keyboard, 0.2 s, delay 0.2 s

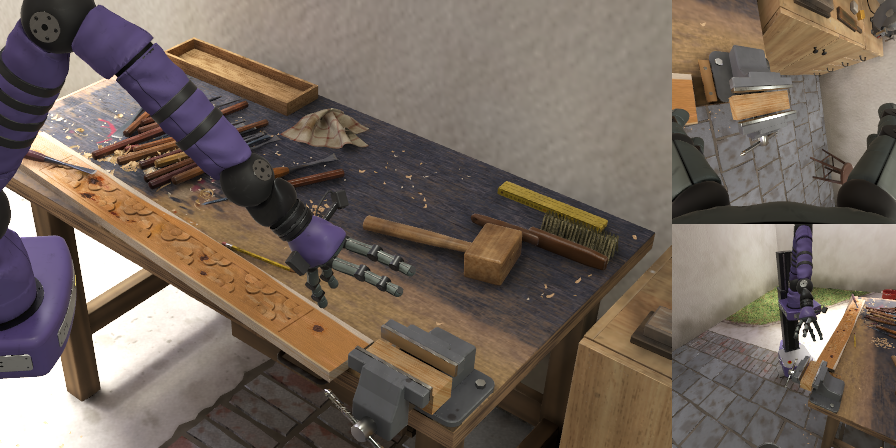R 57 968 1194, 70 71 -12, 52 -61 -60, 126, tips 19 -101 127, 18 101 129, -18 101 129, -18 -101 130. Camera 1204, 0 58 82, 100 -1 0

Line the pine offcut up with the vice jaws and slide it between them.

> d2 r1 s4
